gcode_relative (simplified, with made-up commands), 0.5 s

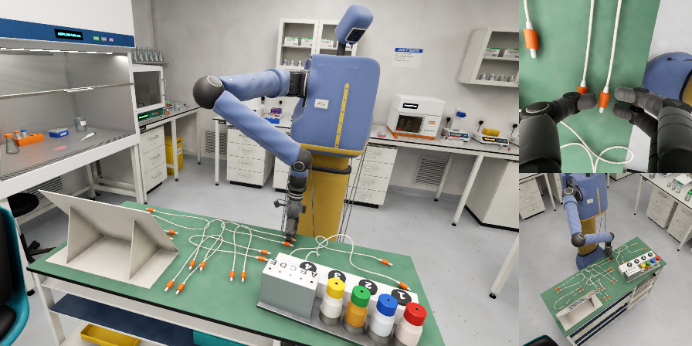R 569 -76 14, 14 -1 -99, -99 -7 -14, 24, tips 0 -24 159, 15 23 160, -15 22 160. Base. Camera 1572 50 718, -89 -25 -38, -29 95 6

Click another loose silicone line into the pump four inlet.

G91 G1 X-17.6 Y1.0 Z-1.4 A0.2 B1.9 C0.0 S24.5
